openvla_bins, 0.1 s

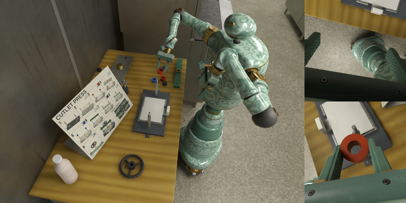R 59 -214 1374, -32 94 9, -91 -33 25, 42. L 245 -72 1013, -36 57 74, 16 -74 65, 110. Base. Camera 2051, 3 -65 -76

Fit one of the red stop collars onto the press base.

124 134 124 128 128 128 75 128 128 128 128 128 128 255 128 128 128
